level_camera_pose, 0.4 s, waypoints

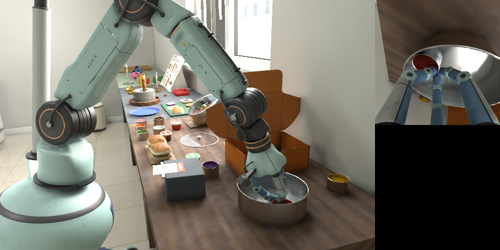R 207 401 628, 34 94 2, -23 7 97, 2, tips 0 -11 146, 6 5 145, -8 3 146. Base. Camera 444, -2 30 95, 100 5 0
R552600407534594502477507597002t500500500i500500500m500500500 B500500500

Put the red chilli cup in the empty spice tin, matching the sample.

R552599407534594502477507597004i501500500m499500500
